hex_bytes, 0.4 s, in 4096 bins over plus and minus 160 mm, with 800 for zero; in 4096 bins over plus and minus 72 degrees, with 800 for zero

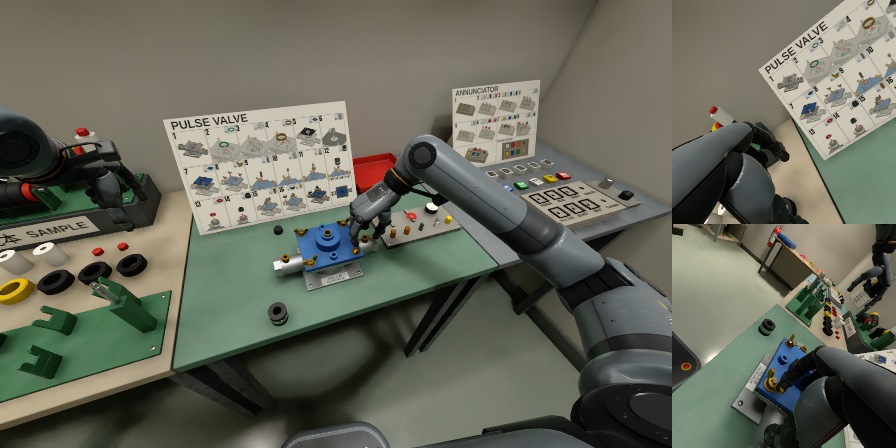R 75 428 386, -2 100 2, -96 -1 -29, 22, tips 17 22 124, 26 76 125, 6 44 75, -13 40 66. L -386 301 340, 1 100 0, 39 0 -92, 46, tips 17 -4 124, 27 -89 125, 6 -44 75, -13 -40 66. Base. Head -8 45. Camera 534, 0 71 71, 100 0 0

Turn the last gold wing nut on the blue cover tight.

8187E67F6800800800EF78008008007FD7C97E38008008008008008007EB7FA8078008008008478008008008008008008008008008008008007FE800801800800
